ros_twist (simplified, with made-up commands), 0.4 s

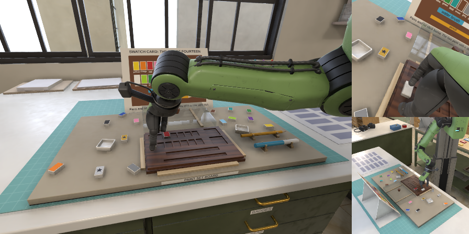R 388 -372 69, 10 12 -99, 43 -90 -7, 21, tips 16 22 124, 14 72 125, 7 43 72, -10 41 64. Camera 213 -9 337, 26 -86 -44, -96 -29 1

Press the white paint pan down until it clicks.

twist: {linear: {x: -0.005, y: -0.004, z: -0.045}, angular: {x: 0.03, y: -0.01, z: 0.00}}
gripper: {position: 0.021}
thumb: {thumb_x: 0.000, thumb_y: 0.000, thumb_z: 0.000}
index: {index_x: 0.000, index_y: 0.000, index_z: 0.000}
middle: {middle_x: 0.000, middle_y: 0.000, middle_z: 0.008}
ring: {ring_x: 0.000, ring_y: 0.000, ring_z: 0.000}
